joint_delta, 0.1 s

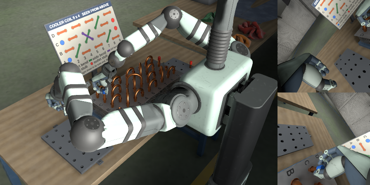R joints 121 -16 60 79 49 -5 -9, 499 147 1041, -9 -2 -100, 94 34 -9, 9, tips 10 15 105, 18 35 97, 4 38 96, -8 28 56. L joints 151 75 46 114 69 3 -55, 469 379 1114, -1 1 -100, -100 1 1, 18, tips 13 -4 104, 16 -35 98, 4 -35 94, -8 -27 57. Torso joints 803. Base. Camera -284 782 1838, 51 -59 -63, -75 -66 0

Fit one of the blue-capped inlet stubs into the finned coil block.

R491497494501496509502491t499510499i499499500m500496497r500500501 L500500500500500500501499t500500500i500500500m500500500r500500500 B500500500
